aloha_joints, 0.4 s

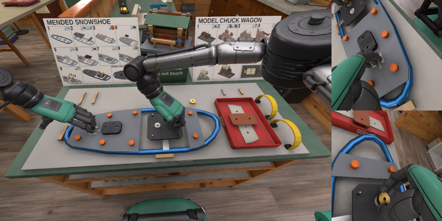R joints 104 10 -109 86 109 -109 -163, 409 -48 885, -1 -1 -100, -53 -84 1, 19, tips 15 30 125, 23 64 125, 6 65 125, -10 43 56, -22 42 51. L joints -42 101 36 112 114 -64 -69, 398 320 876, 1 24 -97, 0 97 24, 96, tips 15 29 114, 21 -122 114, 4 -122 115, -13 -123 111, -29 -119 90. Torso joints 234. Base. Head -3 43. Camera 140 -6 1279, 63 -4 -78, -6 -100 1
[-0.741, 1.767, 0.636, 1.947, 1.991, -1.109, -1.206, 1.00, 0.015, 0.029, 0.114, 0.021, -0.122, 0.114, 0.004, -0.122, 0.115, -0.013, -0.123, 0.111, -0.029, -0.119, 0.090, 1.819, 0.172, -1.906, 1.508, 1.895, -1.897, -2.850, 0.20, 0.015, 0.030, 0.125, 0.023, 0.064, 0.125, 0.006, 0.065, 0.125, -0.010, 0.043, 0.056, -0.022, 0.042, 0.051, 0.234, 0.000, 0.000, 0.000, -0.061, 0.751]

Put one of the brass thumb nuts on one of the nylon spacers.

[-0.750, 1.790, 0.625, 1.945, 1.965, -1.105, -1.185, 1.00, 0.015, 0.029, 0.114, 0.021, -0.123, 0.113, 0.005, -0.115, 0.118, -0.013, -0.123, 0.111, -0.028, -0.119, 0.090, 1.803, 0.187, -1.902, 1.459, 1.972, -1.868, -2.724, 0.04, 0.015, 0.043, 0.121, 0.023, 0.059, 0.124, 0.006, 0.059, 0.123, -0.011, 0.042, 0.056, -0.022, 0.042, 0.051, 0.233, 0.000, 0.000, 0.000, -0.061, 0.751]
